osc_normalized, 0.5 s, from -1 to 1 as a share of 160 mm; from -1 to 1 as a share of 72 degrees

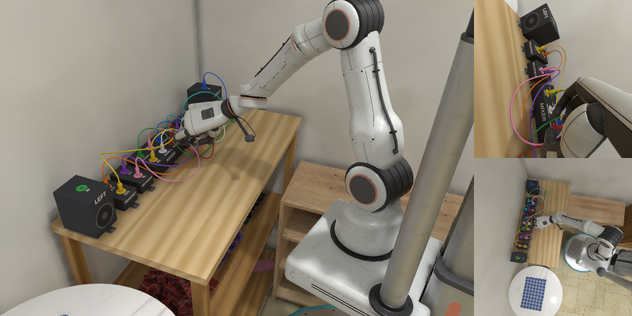R 688 -43 934, 52 -20 -83, 57 81 16, 13, tips 24 42 154, 24 91 157, 9 62 105, -14 58 94, -30 55 84. Base. Camera -112 773 1620, 50 -67 -55, -80 -60 1

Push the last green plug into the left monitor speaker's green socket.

[0.192, -0.438, -0.101, 0.079, 0.111, -0.470, 0.81, 0.000, 0.000, 0.000, 0.000, 0.000, 0.000, 0.000, 0.000, 0.000, 0.000, 0.000, 0.000, 0.000, 0.000, 0.000, 0.000, 0.000, 0.000]
